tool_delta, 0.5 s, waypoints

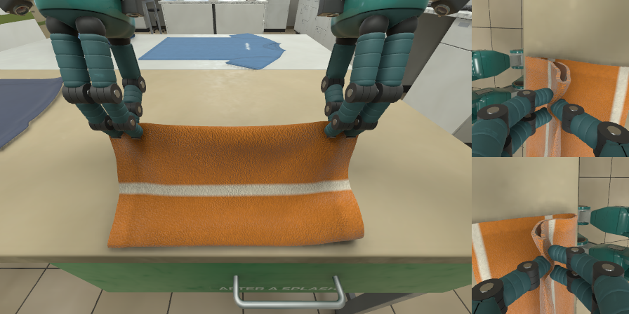R 123 117 185, 0 96 -28, 1 -28 -96, 0, tips 0 -8 145, 12 6 147, -12 6 147. L -128 117 184, 0 96 -28, -1 28 96, 0, tips 0 9 146, 12 -5 147, -12 -5 148. Base. Head 0 43. Camera 438, 0 68 73, 100 0 0

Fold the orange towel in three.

R500460516497500500500t500524485i500480489m500481490 L501540516504500500500t500475485i500519490m500522488 B500500500
